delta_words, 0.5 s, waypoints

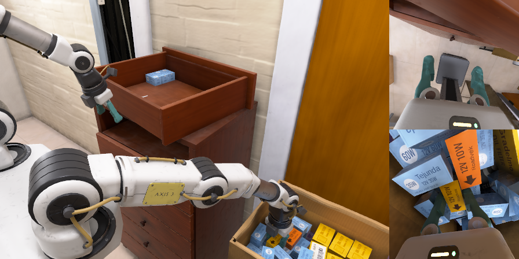R 263 760 579, 4 100 3, 63 0 -78, 30. L -264 384 743, 18 96 23, 78 0 -63, 72. Camera 1350, 0 51 86, 100 0 0

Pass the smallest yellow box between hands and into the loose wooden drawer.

R right 1 up 130 away 1 close 5 L up 131
